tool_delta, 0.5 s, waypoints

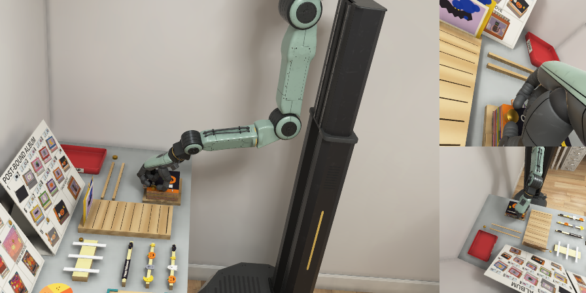R -126 1019 1582, -2 100 1, -92 -2 39, 14, tips 22 33 128, 23 79 130, 8 52 89, -13 49 79. Base. Camera 1071, 6 46 89, 99 -12 0

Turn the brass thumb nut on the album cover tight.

R502502501500502430501t500500500i500500500m500500500r500500501
